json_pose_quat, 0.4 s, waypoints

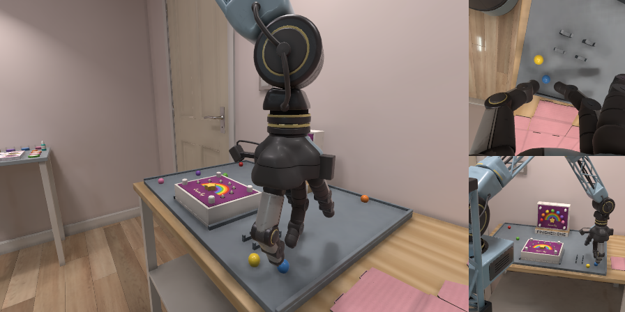R 721 -287 66, 2 1 -100, 89 46 2, 27, tips 0 -27 176, 30 123 159, 0 24 178, -30 125 157. Camera 521 -548 280, 39 90 -22, 92 -40 -1
{"arm": {"position": [0.721, -0.287, 0.066], "rotation": [0.006, 0.522, 0.853, 0.008], "gripper": 0.027, "thumb": [0.000, -0.027, 0.176], "index": [0.030, 0.123, 0.159], "middle": [0.000, 0.024, 0.178], "ring": [-0.030, 0.125, 0.157]}}

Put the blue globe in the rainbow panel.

{"arm": {"position": [0.720, -0.288, 0.037], "index": [0.030, 0.125, 0.156], "ring": [-0.030, 0.124, 0.158]}}
